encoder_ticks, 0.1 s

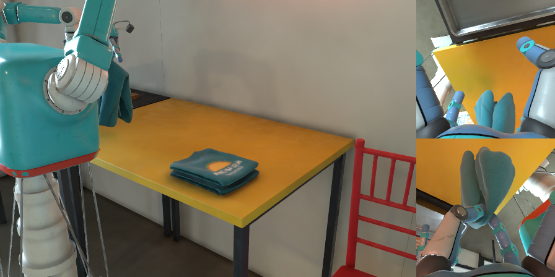R joints 150 14 -113 75 -21 73 73, 354 96 284, 0 0 -100, -99 17 0, 3, tips 0 -6 123, 96 0 108, 0 10 122, -97 0 108. L joints 107 92 -89 124 -68 86 89, 362 334 204, 0 0 -100, 81 59 0, 100, tips 0 57 123, 96 0 108, 0 -56 123, -96 0 108. Torso joints 373. Base. Camera -440 -1147 534, 67 65 -36, 69 -72 -1
3758,2210,760,2901,1806,2881,2884,3,0,-6,123,96,0,108,0,10,122,-97,0,108,3262,3091,1039,3464,1273,3030,3056,100,0,57,123,96,0,108,0,-56,123,-96,0,108,373,0,0,2048

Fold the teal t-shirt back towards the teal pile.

3777,2200,742,2902,1836,2874,2980,0,0,-4,121,97,0,107,0,7,120,-97,0,107,3262,3092,1039,3464,1273,3030,3057,100,0,57,123,96,0,109,0,-57,123,-96,0,109,373,0,0,2048
